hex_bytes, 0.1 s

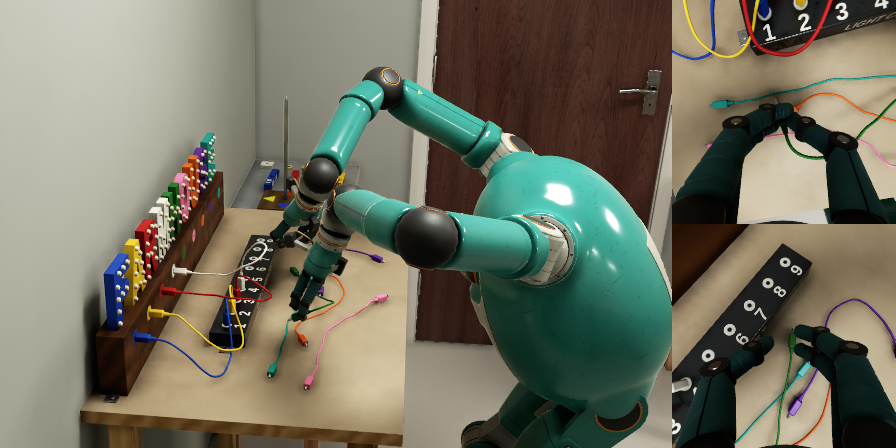R -76 802 1814, -27 82 50, 83 -6 55, 22, tips 0 -20 145, 12 19 147, -12 19 146. L -41 812 1525, -34 94 7, 36 6 93, 0, tips 0 9 144, 12 2 144, -12 -13 147. Base. Camera 1744, 1 39 92, 100 -3 0

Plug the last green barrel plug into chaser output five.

7BC7FE85D76E86F775D37800800800800800800800800800800800800800800800FFF800800800800800800800800800800800800
